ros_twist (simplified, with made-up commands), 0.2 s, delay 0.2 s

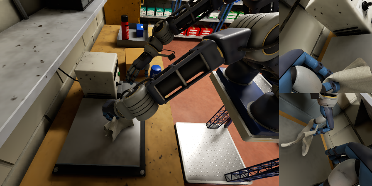R 785 14 231, 13 12 -98, 71 68 18, 81, tips 13 -11 103, 18 89 104, 3 90 105, -11 90 102. L 880 176 173, 6 -3 -100, -88 47 -7, 0, tips 13 -23 104, 17 -36 103, 4 -37 105, -11 -38 102. Camera 794 441 618, -3 -66 -75, -100 -2 5

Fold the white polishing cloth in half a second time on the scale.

right_twist: {linear: {x: 0.000, y: 0.000, z: 0.000}, angular: {x: 0.00, y: 0.00, z: 0.00}}
right_gripper: {position: 0.081}
right_thumb: {thumb_x: 0.000, thumb_y: 0.000, thumb_z: 0.000}
right_index: {index_x: 0.000, index_y: 0.000, index_z: 0.000}
right_middle: {middle_x: 0.000, middle_y: 0.000, middle_z: 0.000}
right_ring: {ring_x: 0.000, ring_y: 0.000, ring_z: 0.000}
left_twist: {linear: {x: 0.044, y: -0.086, z: 0.041}, angular: {x: -0.10, y: -0.13, z: -0.67}}
left_gripper: {position: 0.000}
left_thumb: {thumb_x: 0.000, thumb_y: 0.000, thumb_z: 0.000}
left_index: {index_x: 0.000, index_y: 0.000, index_z: 0.000}
left_middle: {middle_x: 0.000, middle_y: 0.000, middle_z: 0.000}
left_ring: {ring_x: 0.000, ring_y: 0.000, ring_z: 0.000}
